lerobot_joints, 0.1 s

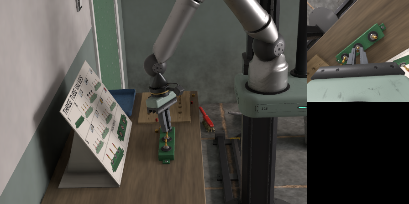R joints 57 32 -6 116 17 38 -132, 276 -376 74, 8 12 -99, 83 -55 0, 11. Torso joints 522. Base. Camera 1824 -294 893, -90 -7 -42, -5 100 -6
{"j1.pos": 56.8, "j2.pos": 31.6, "j3.pos": -5.7, "j4.pos": 115.8, "j5.pos": 16.6, "j6.pos": 37.7, "j7.pos": -131.9, "grip.pos": 10, "t1.pos": 522.3, "forward.pos": 0.0, "left.pos": 0.0, "turn_left.pos": 0.0}

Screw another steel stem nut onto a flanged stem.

{"j1.pos": 49.5, "j2.pos": 30.6, "j3.pos": -10.4, "j4.pos": 118.0, "j5.pos": 11.3, "j6.pos": 33.2, "j7.pos": -124.5, "grip.pos": 0, "t1.pos": 522.3, "forward.pos": 0.1, "left.pos": 0.0, "turn_left.pos": 0.0}
